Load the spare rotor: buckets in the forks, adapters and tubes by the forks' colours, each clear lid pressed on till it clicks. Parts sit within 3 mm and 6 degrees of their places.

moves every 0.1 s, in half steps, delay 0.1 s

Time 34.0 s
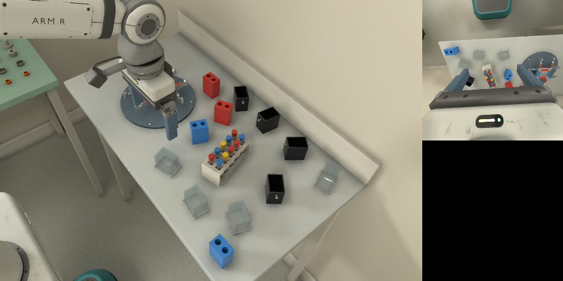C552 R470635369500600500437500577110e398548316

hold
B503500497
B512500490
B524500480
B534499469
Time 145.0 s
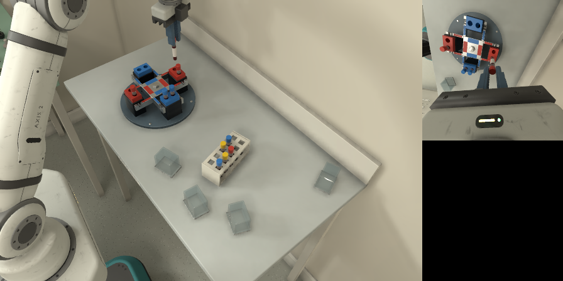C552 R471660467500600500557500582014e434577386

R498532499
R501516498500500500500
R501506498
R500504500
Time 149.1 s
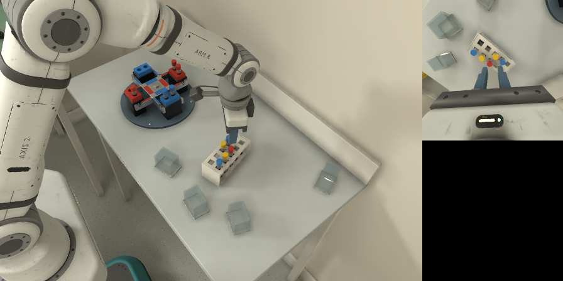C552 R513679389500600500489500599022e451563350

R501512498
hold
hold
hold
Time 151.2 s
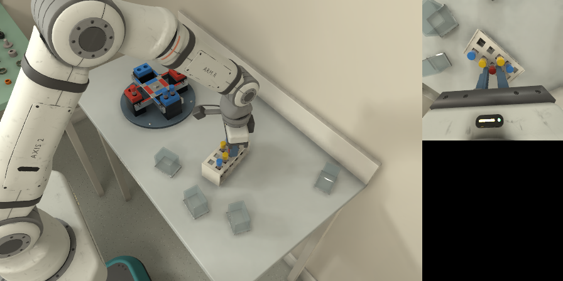C552 R513689389500600500489500599015e455566352

hold
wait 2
R500486500
R500470500
R500444500
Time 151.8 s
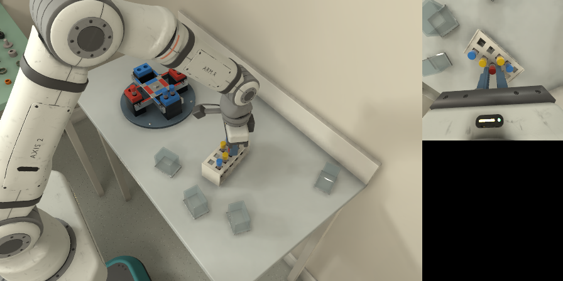C552 R513686389500600500489500599014e454565351

R498426499
R498412499
R497410501
R485410511500504500500
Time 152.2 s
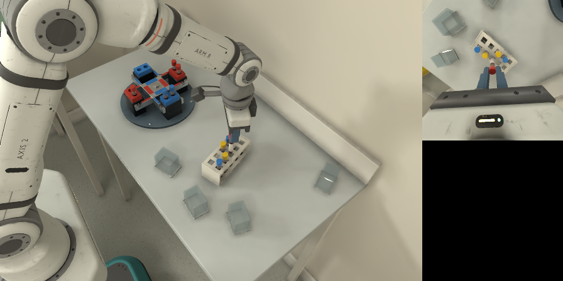C552 R513670389500600500489500599014e447560347

R466418523500510500500
R438438545500518500500
R414464564499524502500
R399486575499528502500
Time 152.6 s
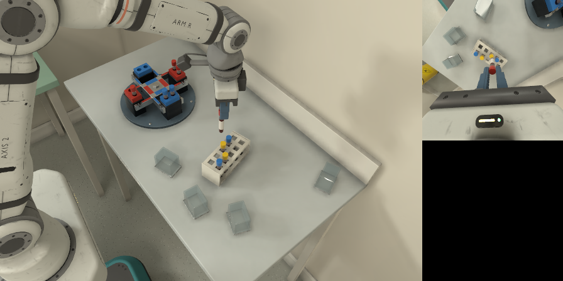C552 R502657397500600500500500600014e436555346

R394496578499530502500
R391498579502530501500
R391498581502530501500
R391500581502530501500
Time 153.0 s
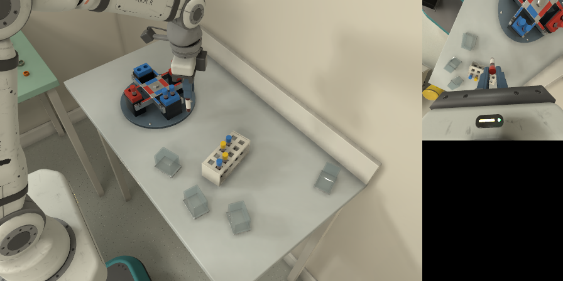C552 R480656414501600500522500598014e428554349

R391500579501530503500
R391500579501530503500
R391498579502530501500
R394500578500530500500
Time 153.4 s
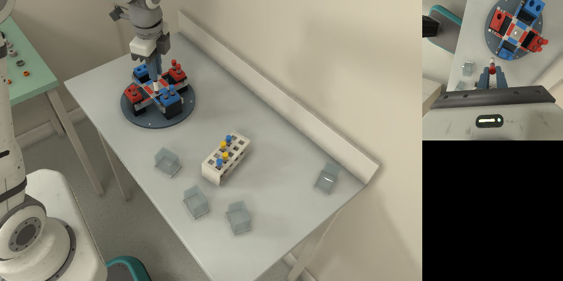C552 R457655430500600500542500591014e421554355

R402506572499528502500
R420522560501524503500
R443536545502518501500
R469544525
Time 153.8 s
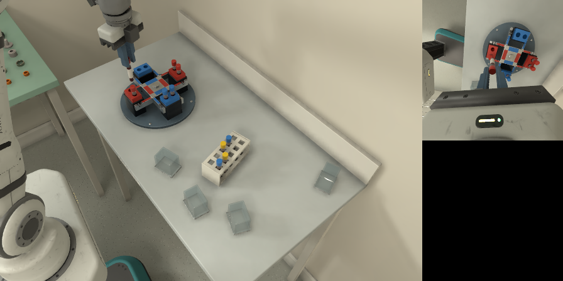C552 R440659442500600500557500582014e417557363

R490546509
R500534500
R501518498
R500506500
